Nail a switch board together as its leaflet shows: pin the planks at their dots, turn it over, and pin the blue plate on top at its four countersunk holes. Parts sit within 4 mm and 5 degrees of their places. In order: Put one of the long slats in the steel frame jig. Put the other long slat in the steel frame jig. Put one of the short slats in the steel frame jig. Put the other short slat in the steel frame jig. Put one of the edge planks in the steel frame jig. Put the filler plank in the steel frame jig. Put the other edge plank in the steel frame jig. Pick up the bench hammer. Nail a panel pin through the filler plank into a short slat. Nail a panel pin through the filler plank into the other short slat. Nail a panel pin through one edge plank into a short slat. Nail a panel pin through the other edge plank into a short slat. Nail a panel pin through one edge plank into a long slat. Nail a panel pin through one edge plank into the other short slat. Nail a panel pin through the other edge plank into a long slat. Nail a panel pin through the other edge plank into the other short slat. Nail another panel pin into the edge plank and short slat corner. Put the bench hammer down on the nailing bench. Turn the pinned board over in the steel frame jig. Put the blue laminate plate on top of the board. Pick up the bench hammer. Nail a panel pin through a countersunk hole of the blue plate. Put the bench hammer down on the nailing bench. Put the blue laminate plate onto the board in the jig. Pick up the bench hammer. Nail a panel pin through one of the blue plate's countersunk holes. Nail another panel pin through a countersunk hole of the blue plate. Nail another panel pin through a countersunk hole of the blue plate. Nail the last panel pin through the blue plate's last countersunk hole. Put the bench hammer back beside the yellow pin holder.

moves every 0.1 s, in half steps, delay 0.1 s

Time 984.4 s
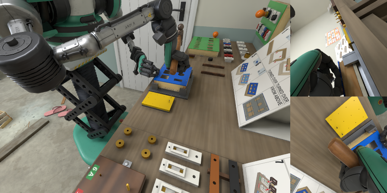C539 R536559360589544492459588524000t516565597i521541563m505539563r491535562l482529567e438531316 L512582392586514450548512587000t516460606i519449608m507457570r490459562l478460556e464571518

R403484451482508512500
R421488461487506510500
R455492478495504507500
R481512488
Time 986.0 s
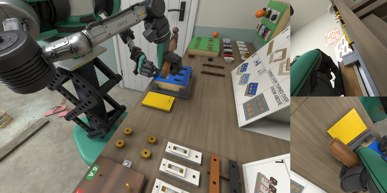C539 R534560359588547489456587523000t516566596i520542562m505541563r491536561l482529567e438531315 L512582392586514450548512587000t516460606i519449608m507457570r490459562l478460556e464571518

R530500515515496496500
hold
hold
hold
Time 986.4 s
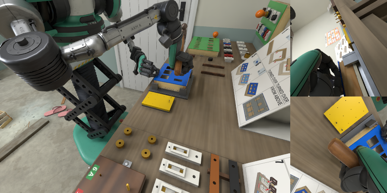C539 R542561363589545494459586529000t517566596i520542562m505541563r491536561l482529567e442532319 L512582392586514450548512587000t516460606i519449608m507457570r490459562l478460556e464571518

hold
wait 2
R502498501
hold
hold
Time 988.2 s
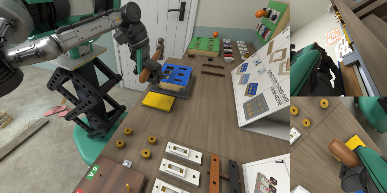C539 R514568347585547477454588512000t517566596i520542562m505541563r491535561l482529567e422529308 L512582392586514450548512587000t516460606i519449608m507457570r490459562l478460556e464571518

R509384519i502500501e530460500
R512362527i503499502m501498501r499503496 Lt502499500m500500499
R512442516508500501500m503497500r500502495
R546504520516498498500r500502494
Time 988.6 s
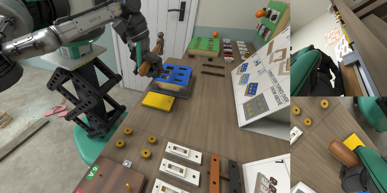C539 R514557349585547478454588512000t516565596i522541563m504540563r490536561l482529567e424527308 L512582392586514450548512587000t516460606i519449608m507457569r490459562l478460556e464571518

R588510538527496494500i500500502m504497501
R607512551532494492500
R604510552532494492500
R582506542527494492500
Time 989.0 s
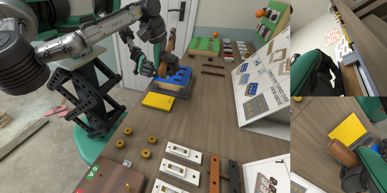C539 R531560357588546487457587523000t516565596i522541563m505540563r490536561l482529567e433530313 L512582392586514450548512587000t516460606i519449608m507457569r490459562l478460556e464571518

R557502529520496494500
R529500515
hold
R502496501507500499500
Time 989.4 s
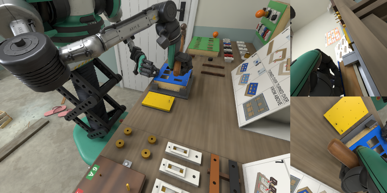C539 R542561362589544492460586530000t516565596i522541563m505540563r490535561l482529567e441532318 L512582392586514450548512587000t517460606i519449608m507457569r490459562l478460556e464571518

hold
hold
R464490487498500504500
R428482471489504506500
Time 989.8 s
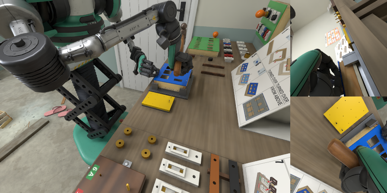C539 R541561362590544492460587530000t516565596i522541563m505540563r490535561l482529567e441532318 L512582392586514450548512587000t517460606i519449608m507457569r490459562l478460556e464571518

R399474456481506509500
R393474451480508511500
R404478456483506510500
R423484466485506509500
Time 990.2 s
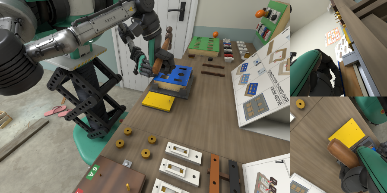C539 R522556353587546482456588518000t516565596i522541563m505540563r490535561l482529567e431529311 L512582392586514450548512587000t517460606i519449608m507457569r490459562l478460556e464571518

R456490481
R483512488
R493606477
R487672466e449544497
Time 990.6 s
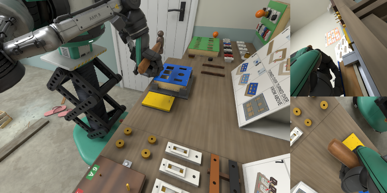C539 R514557349585547477455588512000t516565596i522541563m505540563r490535561l482529567e424527308 L512582392586514450548512587000t517460606i519449608m507457569r490459562l478460556e464571518

R491554490i499501500m501501501r500503498
R507376523i498501500
R509356530i497501500
R509446519i497501501m503500501r499502496
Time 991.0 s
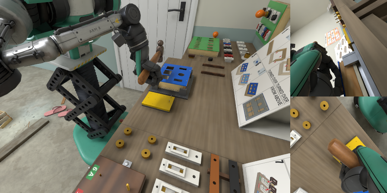C539 R514559348585547477455588512000t516565596i520542563m504540563r491536562l482529567e422529308 L512582391586514450548512587000t517460606i519449608m507457569r490459562l478460556e464571519

R546510520516498498500i498501501r499502495
R589514537527496494500i500500501m503499501r499502494
R610510548532496492500
R604510552532494492500
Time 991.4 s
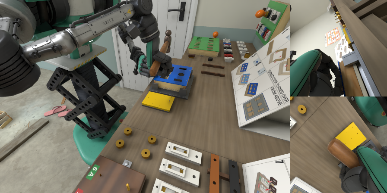C539 R525559354586547482456588520000t516565596i519542563m505540563r490536561l482529567e430529311 L512582392586514450548512587000t517460606i519449608m507457569r490459562l478460556e464571518

R583506541527494492500
R558502527522496494500
R531498514
hold
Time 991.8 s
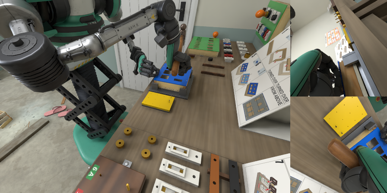C539 R541561361588546491459586530000t516565596i520542563m505540563r490536561l482529567e441532318 L512582392586514450548512587000t517460606i519449608m507457569r490459562l478460556e464571518

hold
hold
hold
R465490485497500501500
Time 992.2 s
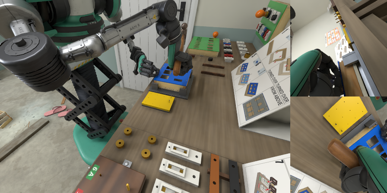C539 R541561362589545491459586531000t516565596i520542563m505540563r490536561l482529567e442532319 L512582392586514450548512587000t517460606i519449608m507457569r490459562l478460556e464571518

R430484470489502504500
R402478455482504507500
R395476450479506508500
R404478456482506507500
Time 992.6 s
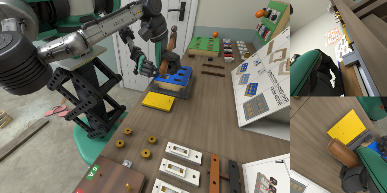C539 R527558355587546484458588521000t516565596i520542563m505540563r490536561l482529567e434530313 L512582392586514450548512587000t517460606i519449608m507457569r490459562l478460556e464571518

R424482465486504507500
R457488479493504506500
R483514488
R491610481e467528496
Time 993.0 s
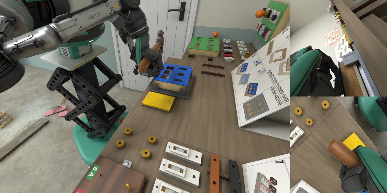C539 R514555349586546477455589511000t516565596i520542563m505540563r490536561l482529567e424527308 L512582392586514450548512587000t517460606i519449608m507457569r490459562l478460556e464571518

R487680470e449548497
R491556490i501500501m501500501r500502498e481512498
R506372520i502500501r500503497e533460504
R510350526i503499501m502499501e541454505
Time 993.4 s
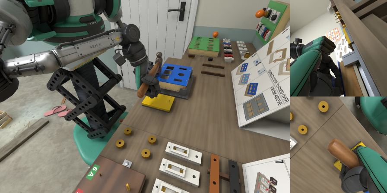C539 R513570346585546476455589512000t516565596i520542563m504540563r490536561l482529567e419532308 L512582391586514450548512587000t517460606i519449608m507457569r490459562l478460556e464571519

R512442518508498501500m503498501r500502496e522486505
R545510522516498498500r500502495e531510514
R586514538527496492500i500499501m504498502r499502494
R608510552532494492500
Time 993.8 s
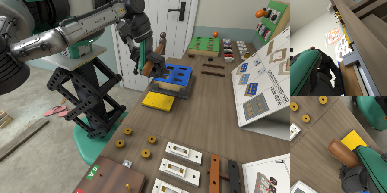C539 R519558351586547479456588516000t516565596i522542563m505540563r491536561l482529567e426528309 L512582392586514451548512587000t517460606i519449608m507457569r490459562l478460556e464571518

R604506552532494492500
R582504542527494492500
R557502529520496494500
R530500515
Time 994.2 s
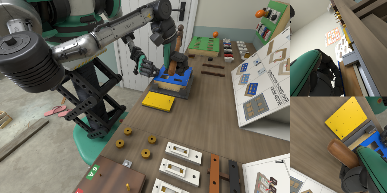C539 R539560360589545490459587528000t516565596i521541563m505540563r490536561l482529567e439531316 L512582392586514450548512587000t517460606i519449608m507457569r490459562l478460556e464571518

R510496507510498498500
hold
hold
R500498500
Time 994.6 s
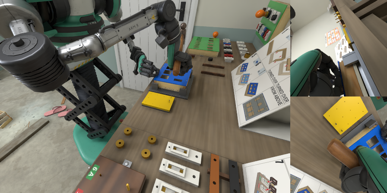C539 R541560362589544492460587530000t516565596i521541563m505540563r490536561l482529567e441532318 L512582392586514450548512587000t517460606i519449608m507457569r490459562l478460556e464571518

R488498493502500501500
R465500480497502503500
R437502464491504505500
R419504451486506507500
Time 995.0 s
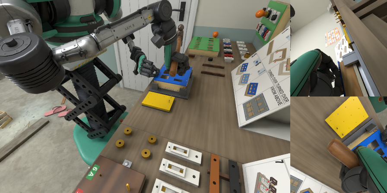C539 R537561359589544489460588527000t516565596i521541563m505540563r490536561l482529567e439532317 L512582392586514450548512587000t517460606i519449608m507457569r490459562l478460556e464571518

R407504444483506508500
R405506443481506509500
R418522453485504509500
R444548469490504507500
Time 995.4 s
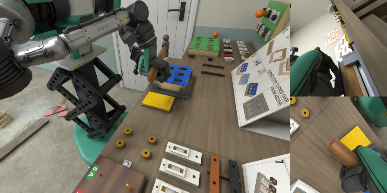C539 R518562348587545479457589515000t516565596i521541563m505540563r490536561l482529567e426530309 L512582392586514450548512587000t517460606i519449608m507457569r490459562l478460556e464571518

R470560483
R490552493 L500506500
R498530499
hold
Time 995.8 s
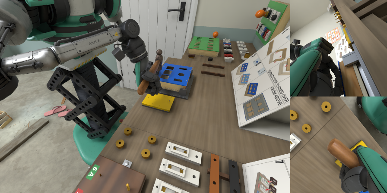C539 R513573344585546475455589511000t516565596i521541563m505540563r490536561l482529567e419532308 L512582392586514450548512587000t517460606i519449608m507457569r490459562l478460556e464571518

hold
R500498500
hold
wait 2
R501458507
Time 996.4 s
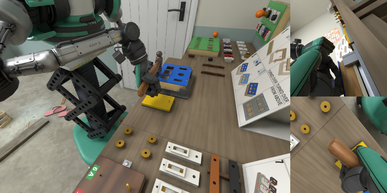C539 R513574345585546475455589511000t516565596i521541563m505540563r490536561l482529567e419532308 L512582392586514450548512587000t517460606i519449608m507457569r490459562l478460556e464571518

R505418513e522470501
R507398518e528464501
R506414516e530470507
R504446511e518482504
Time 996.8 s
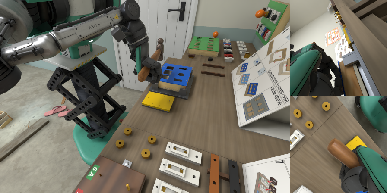C539 R514559347585546475455589511000t516565596i521541563m505540563r490536561l482529567e422528308 L512582392586514450548512587000t517460606i519449608m507457569r490459562l478460556e464571518

R500496500
R494614480
R488688468
R492560488i499501500m500500501r500502498
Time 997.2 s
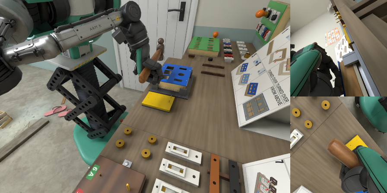C539 R514569346585547475455588512000t516565596i521541563m505540563r490536561l482529567e422529308 L512582392586514450548512587000t517460606i519449608m507457569r490459562l478460556e464571518

R506366522505500498500i498501500m501500501r500503497
R510342528i498501500
R512438518506500501500m503499501r500502496l501499497
R544510519515498500500i499500501r499502495
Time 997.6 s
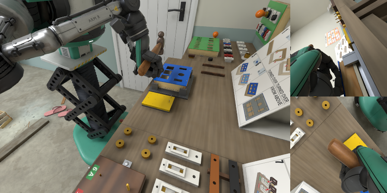C539 R514556348585546476455589512000t516565596i520542563m504540563r491536561l482529567e423527308 L512582392586514450548512587000t517460606i519449608m507457569r490459562l478460556e464571518

R586514538527496494500i500499501m503498502r499502494e558512527
R608510554532494492500
R605506555530494491500
R581506544526494492500
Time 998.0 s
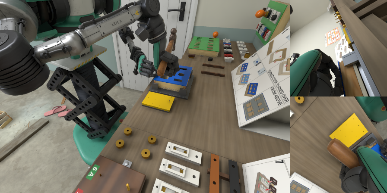C539 R531559356587546484458588523000t516565596i520542563m505540563r490536561l482529566e433530313 L512582392586514450548512587000t517460606i519449608m507457569r490459562l478460556e464571518

R557502529520496494500
R529500515515496496500
hold
hold
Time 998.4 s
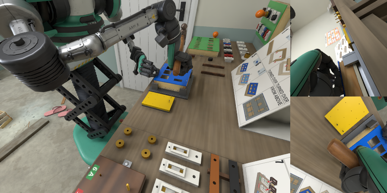C539 R541560361589544490461587529000t516565596i520542563m505540563r490536561l482529566e441532318 L512582392586514450548512587000t517460606i519449608m507457569r490459562l478460556e464571518

R500496500
hold
R482492492501502503500
R449486478494504504500
R416478461486504507500
